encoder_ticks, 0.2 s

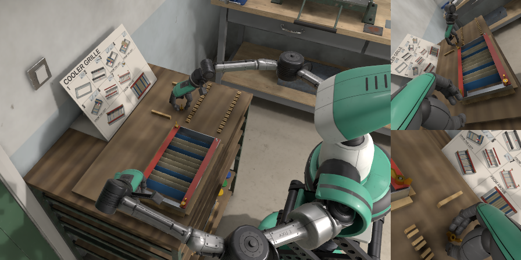R joints 96 37 -85 71 79 -55 12, 688 -163 33, -1 0 -100, 92 39 -1, 21, tips 15 29 124, 24 65 125, 6 65 125, -10 40 66, -22 39 60. L joints 118 55 -93 52 130 -93 -67, 575 370 202, 0 -6 -100, -31 95 -5, 22, tips 15 -28 124, 24 -66 125, 6 -65 125, -10 -40 66, -22 -39 59. Torso joints 204. Base. Camera 228 778 1080, 25 -61 -75, -92 -40 1
3136,2472,1084,2856,2943,1418,2190,21,15,29,124,24,65,125,6,65,125,-10,40,66,-22,39,60,3395,2669,993,2645,3522,987,1286,22,15,-28,124,24,-66,125,6,-65,125,-10,-40,66,-22,-39,59,204,0,0,2048

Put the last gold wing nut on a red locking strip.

3135,2471,1084,2854,2943,1419,2189,11,15,35,124,24,60,125,6,61,125,-10,40,66,-21,39,60,3395,2667,993,2642,3522,986,1285,22,15,-28,124,24,-67,125,6,-65,125,-10,-40,66,-22,-39,59,204,0,0,2048
